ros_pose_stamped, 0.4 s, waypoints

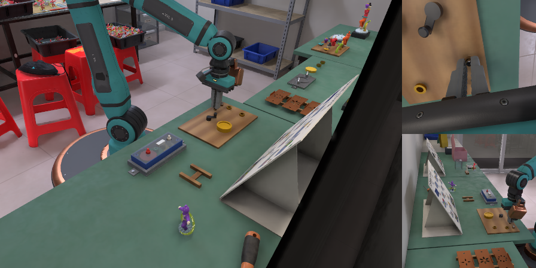R 431 34 31, 0 0 -100, -95 31 0, 8. Camera 668 -917 570, -24 79 -57, 94 33 6
pose: {position: {x: 0.4311, y: 0.0336, z: 0.0311}, orientation: {x: 0.586, y: -0.810, z: 0.001, w: 0.001}}
gripper: {position: 0.0078}

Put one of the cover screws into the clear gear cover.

pose: {position: {x: 0.4306, y: 0.0335, z: 0.0412}, orientation: {x: 0.588, y: -0.809, z: 0.001, w: 0.002}}
gripper: {position: 0.0000}
